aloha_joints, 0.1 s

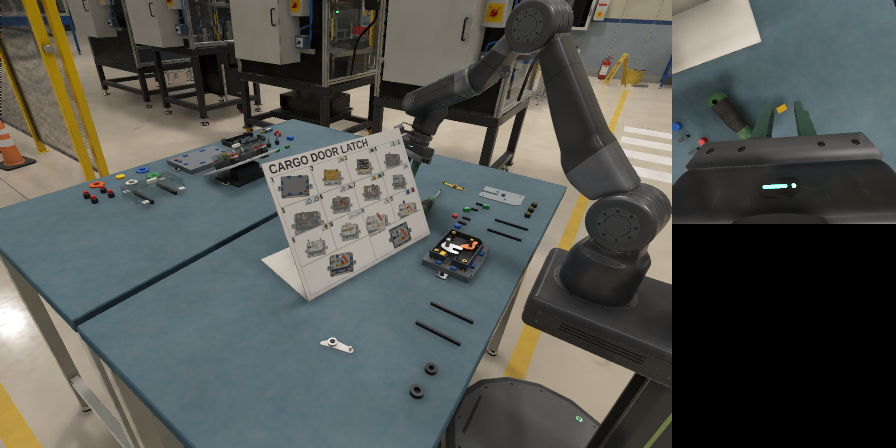R joints 13 47 72 21 60 -89, 621 -124 64, 12 29 -95, 91 -41 -1, 29. Torso joints 487. Base. Camera 141 887 553, 51 -69 -52, -80 -60 2
[0.230, 0.825, 1.252, 0.366, 1.039, -1.560, 0.26, 0.487, 0.000, 0.000, 0.000]

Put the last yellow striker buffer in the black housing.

[0.174, 0.804, 1.298, 0.225, 0.933, -1.100, 0.24, 0.487, 0.000, 0.000, 0.000]
